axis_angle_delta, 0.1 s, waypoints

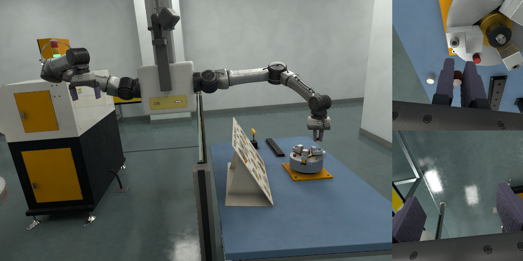R 364 -324 463, 0 0 -100, 0 -100 0, 94. L 318 731 163, -1 0 -100, -28 -96 0, 13. Base. Camera 1522 202 628, -95 -4 -30, -2 100 -9

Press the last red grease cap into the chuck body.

right position: 0.0 0.0 0.1
left position: 4.0 -1.9 1.0; rotation: -0.07 -0.11 -0.99 2.9; gripper: 0.0
base: 0.0 0.1 0.0
